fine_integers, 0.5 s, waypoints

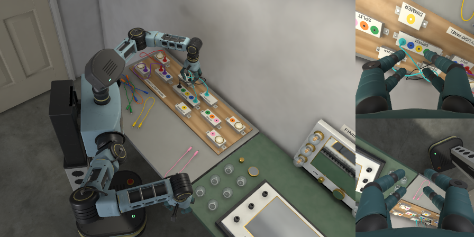R 309 -440 303, 5 13 -99, -92 40 0, 31, tips 19 -24 131, 19 24 131, -19 24 131, -19 -24 131. L 512 318 206, 1 -1 -100, -81 59 -1, 31, tips 19 23 131, 19 -24 131, -19 -24 131, -19 24 131. Base. Camera 137 -934 1500, 16 60 -79, 98 -17 7
30938,-43959,30339,-16566,25342,1179,3126,1852,-2360,13068,1857,2386,13104,-1857,2371,13090,-1857,-2403,13062,51156,31764,20609,-14171,28037,-203,3081,1851,2341,13122,1857,-2360,13116,-1857,-2370,13117,-1857,2382,13122,0,0,0

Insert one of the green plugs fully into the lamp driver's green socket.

30950,-43930,30339,-16563,25340,1174,3139,1851,-2365,13065,1857,2441,13089,-1857,2397,13044,-1857,-2412,13057,30170,32368,19317,-18450,30797,-5496,3076,1851,2315,13118,1857,-2393,13110,-1857,-2390,13125,-1857,2407,13130,11,-2,-1
